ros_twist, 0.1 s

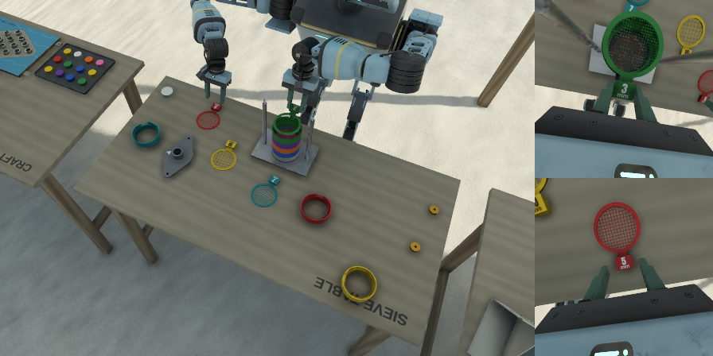R 388 -394 59, 26 -1 -97, 2 -100 1, 53. L 404 -54 186, 26 0 -97, 0 -100 0, 35. Base. Camera 1297 247 1241, -48 -22 -85, -42 91 1

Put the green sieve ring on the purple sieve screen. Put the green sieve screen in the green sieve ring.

right_twist: {linear: {x: 0.000, y: 0.000, z: 0.000}, angular: {x: 0.00, y: 0.00, z: 0.00}}
right_gripper: {position: 0.053}
left_twist: {linear: {x: 0.000, y: 0.000, z: 0.000}, angular: {x: 0.00, y: 0.00, z: 0.00}}
left_gripper: {position: 0.025}
cmd_vel: {linear: {x: 0.000, y: 0.000}, angular: {z: 0.00}}
